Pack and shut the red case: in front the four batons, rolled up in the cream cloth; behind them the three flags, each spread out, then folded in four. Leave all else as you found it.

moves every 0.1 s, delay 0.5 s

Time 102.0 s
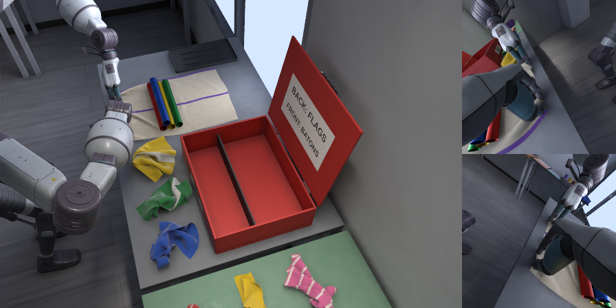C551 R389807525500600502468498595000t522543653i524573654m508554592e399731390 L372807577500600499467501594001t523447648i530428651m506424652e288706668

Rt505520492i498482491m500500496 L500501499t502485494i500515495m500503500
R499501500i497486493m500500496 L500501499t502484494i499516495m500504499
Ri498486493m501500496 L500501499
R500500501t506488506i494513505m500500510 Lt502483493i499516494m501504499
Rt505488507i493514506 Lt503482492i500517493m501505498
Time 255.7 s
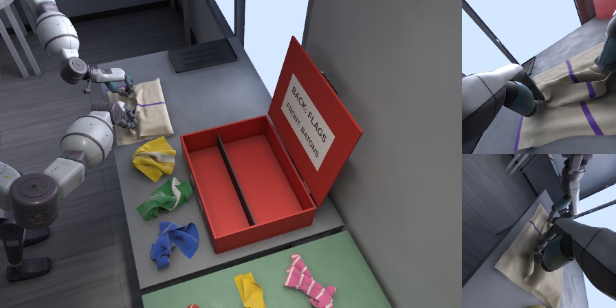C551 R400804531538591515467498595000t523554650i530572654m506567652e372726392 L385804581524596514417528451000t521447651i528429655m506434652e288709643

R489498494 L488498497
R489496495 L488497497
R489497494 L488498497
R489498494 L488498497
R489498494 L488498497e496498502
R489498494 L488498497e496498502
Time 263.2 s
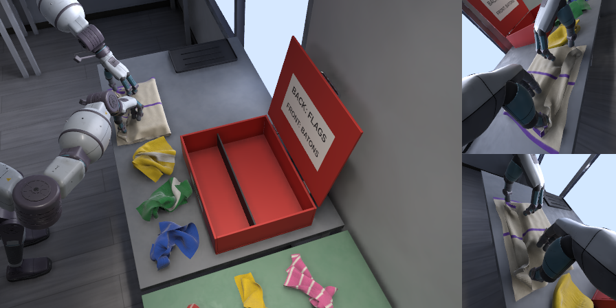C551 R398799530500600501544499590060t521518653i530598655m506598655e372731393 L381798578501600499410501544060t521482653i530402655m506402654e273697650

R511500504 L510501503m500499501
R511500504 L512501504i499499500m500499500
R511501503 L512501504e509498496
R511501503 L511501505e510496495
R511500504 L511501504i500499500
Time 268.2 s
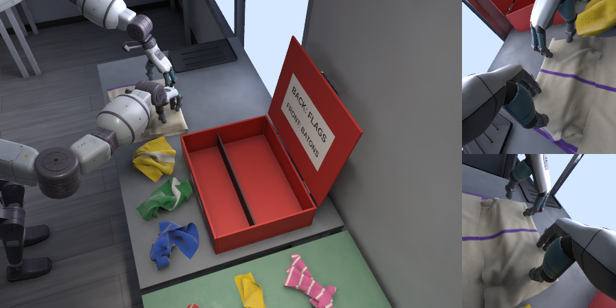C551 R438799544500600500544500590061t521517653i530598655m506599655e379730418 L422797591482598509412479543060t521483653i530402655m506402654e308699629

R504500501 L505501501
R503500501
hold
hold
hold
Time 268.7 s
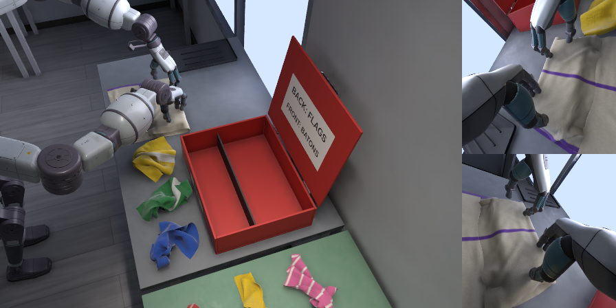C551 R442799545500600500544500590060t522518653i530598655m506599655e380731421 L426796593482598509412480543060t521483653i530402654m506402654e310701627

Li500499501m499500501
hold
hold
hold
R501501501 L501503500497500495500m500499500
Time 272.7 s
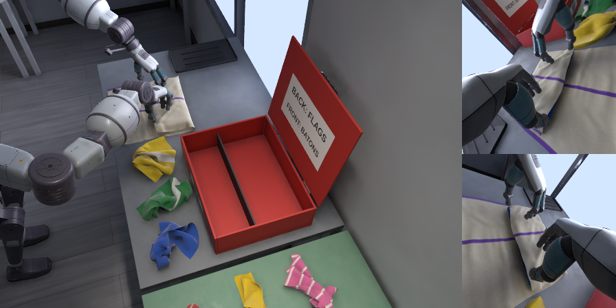C551 R425796541501600501544498590060t521518653i530598655m506599655e378728409 L410795586502600500410502544060t522482653i530402655m505401654e291696641

R510500503 L509502503
R510500504 L510502503
R511501503 L510502503i499500500
R510501504 L510502503
R510500504 L509502504
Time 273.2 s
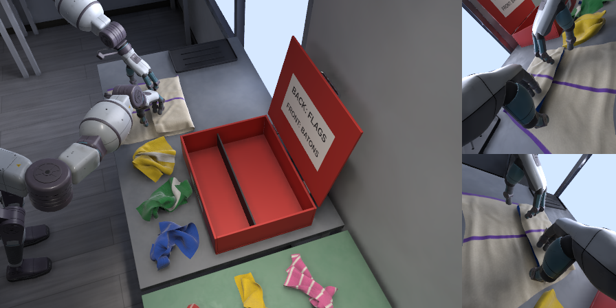C551 R420799539501600501544499590060t521518653i530598655m506599655e377729407 L404798584502600499410502544060t522482653i530402655m505401654e289697643

R510500504 L510501504e508499495
R510500503 L510501503e508500495
R510501503 L510500503m500500501
R510501503 L509501503
R509501503 L508501504i501500500
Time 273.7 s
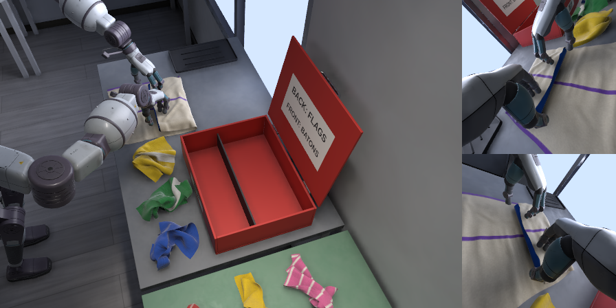C551 R425799541500600500544499590060t521518653i530598655m506599655e378729410 L409799585501600499410502544060t522482653i529402655m505401654e291699641

R508501503 L507502503
R506501502 L505502502m501500500
hold
hold
hold
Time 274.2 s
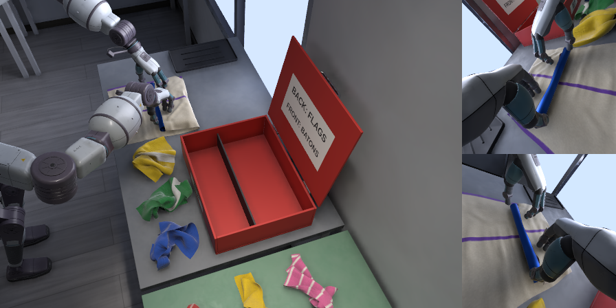C551 R430799542500600501544499590060t521518653i530598655m506599655e379730413 L414798587501600499410501544060t522482653i529402655m505402654e294700639

hold
R496499498506500497500 L497500500497500495500m499499501
R493497496512500494500 L494498499494500489500
R490496494515500493500 L490497499493500485500
R490494496516500493500 L490495497493500485500
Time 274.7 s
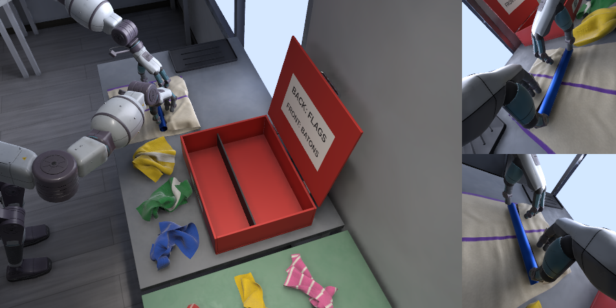C551 R431799543501600501544499590060t521518653i530598655m506599655e379730414 L415798588502600499410502544060t522482653i530402655m506402654e295701639

R492501496515500493500e486517472 L492501499493500486500m500501500
R495507496515500493500 L495507500492500486500
R497510496514500493500 L496512500492500486500
R498511497513499494500 L496512500493500487500
R502506499509500496500 L500507501496500491500e495513503
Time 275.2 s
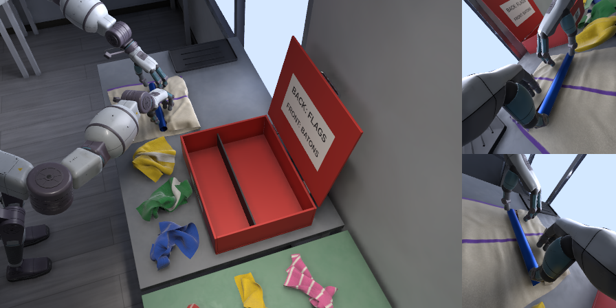C551 R428797542509598518543480588060t521518653i530598655m506599655e374735403 L413797587519598492412521543060t522482653i530402655m506401655e285704645

R506502502 L505502502e510490497
R508500503501500500500 L510499502
R509502502 L509501502
R508502503 L507501503
R507500503 L507499504
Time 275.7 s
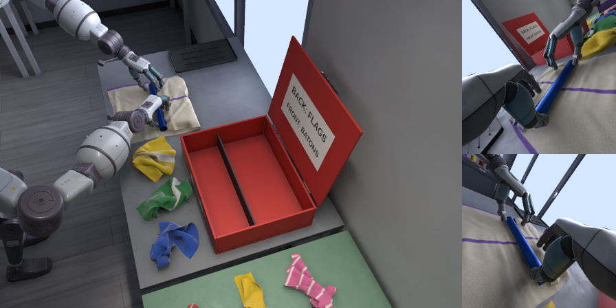C551 R427801542519590538539457581060t521518653i530598655m506599655e368746394 L412801587539590481419543539060t522482653i530402655m506402655e277714649

R507499503t500499500 L507499503
R508500502 L507500503
R508500503 L508500503
R508500502 L508500503
R507500503 L508500502t499500500
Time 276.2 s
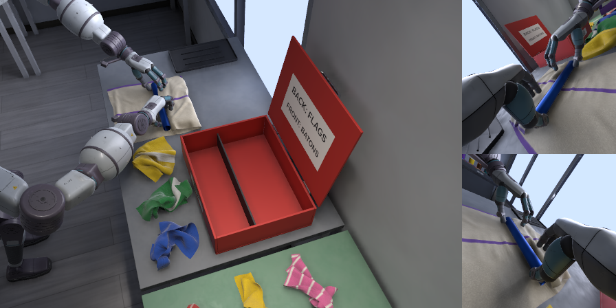C551 R431801543519590539539456581060t522518653i530598655m506599655e369744396 L416800588540590481419544539060t522482653i530402655m506402655e285705645

R507500502 L507500503e507499496
R507501503 L508500503e507500496
R508500503 L507500502e507500496
R508500503 L508500502e506498496
R509499502 L508500503
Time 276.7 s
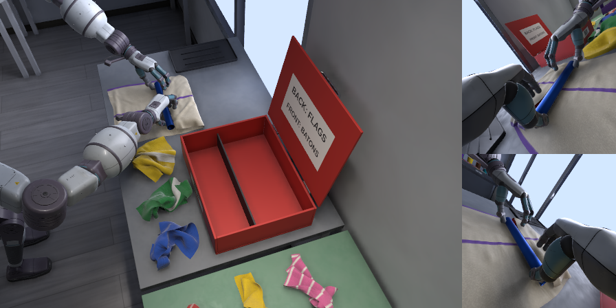C551 R435801544519590539539456581061t522517653i530598655m506599655e371742399 L419800589539590481419544539060t522482653i530402655m506402655e290700642

R507501502 L507501503
R507500503 L508499502e506499496
R507500502e504493506 L507500503e505501497
R507500502e504492506 L507501503e504502497
R507499503e503493506 L506500503e504502498
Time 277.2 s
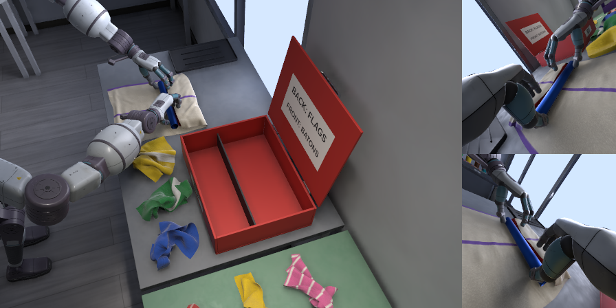C551 R439801545519590539539456581061t522517653i530598655m506599655e373740402 L423801590539590481419544539060t521482653i530402655m506402655e294699640

R505501502e502497505 L505500502e503502498
R503501501e501498502 L503500501e501502499
hold
hold
hold
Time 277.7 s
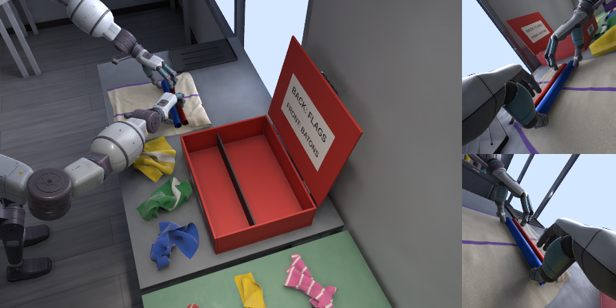C551 R442800547519590539539456581061t522517653i530598655m506599655e375737405 L427800592539590481419544539060t521482653i530402655m506402655e296699638

hold
hold
hold
R496498498 L496499498
R490497497i500501500 L490497497t500501500i500499500m500499500
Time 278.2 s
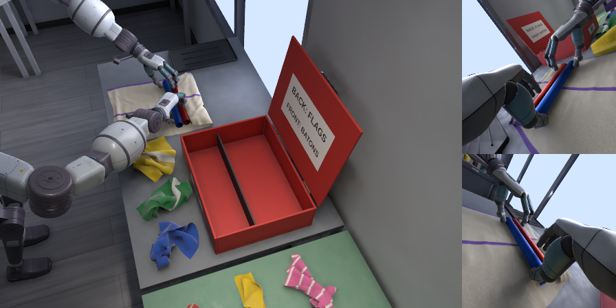C551 R443801547519590539539456581061t522517653i530598655m506599655e375736405 L427800592539590481419544539060t521482653i530402655m506402655e297699638

R483494493498504502500 L483495496500496502500
R479492491497507503500 L478493496500492504500
R477490488496510504500 L472492496500490506500e450548526
R475490486496512505500 L468491500500489507500e453543520
R471491484495513506500 L468490499500487507500e460531514
R470493482495514506500 L465494498500486508500
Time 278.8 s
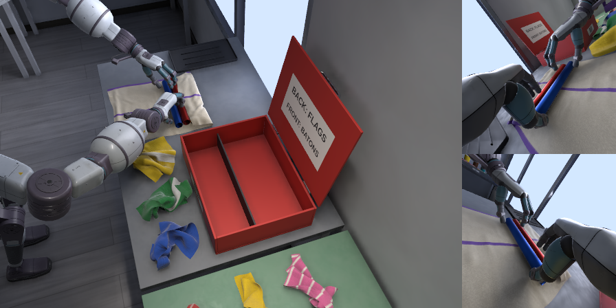C551 R440800546519590538541457581061t522517653i530599655m506599655e373739402 L424799591539590482418543538061t521482653i530401655m506401655e292702641

R469494482494514506500e493505489 L465494498501486507500
R468497483494514506500e495503491 L464497498501486508500
R469497483494514506500e497501493 L465498498501486508500
R468500483494513506500e497502496 L465500497500487508500
R468501483494513507500e498502498 L465501497500487508500
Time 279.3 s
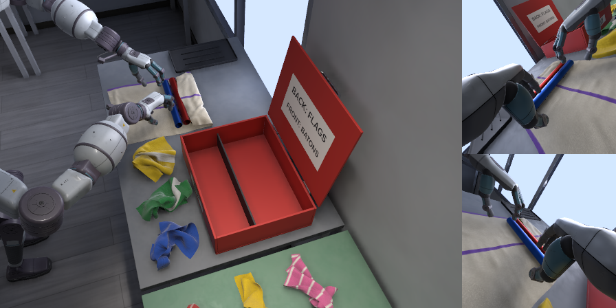C551 R427795538518594528560467573061t522517653i530599655m506599655e367748394 L408796590530595489407532520061t521483653i530401655m506401655e270721651

R468503483494513507500e499502500 L464502497501486509500
R469506483493514507500e500503502 L464505497501486509500
R469509483493513507500e500505504 L465508497501487509500
R470513485493513507500e500507506 L467512498500487509500
R473520487493513507500e500510509 L470518496500487510500
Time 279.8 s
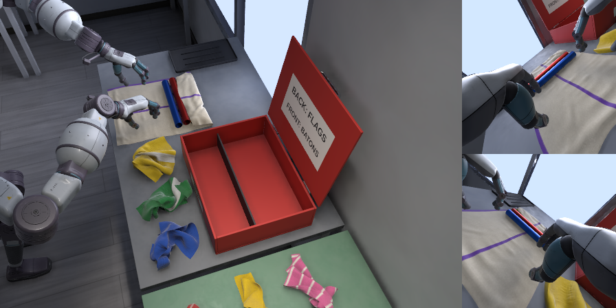C551 R411794528513598515579480558061t522517653i530599655m506599655e364750390 L390795589520598496402520497061t521483653i530401655m506401655e259723654

R479521490494512506500 L476520496501488508500
R488515495496507504500 L487515497501493506500
hold
L500500500500500501500
hold
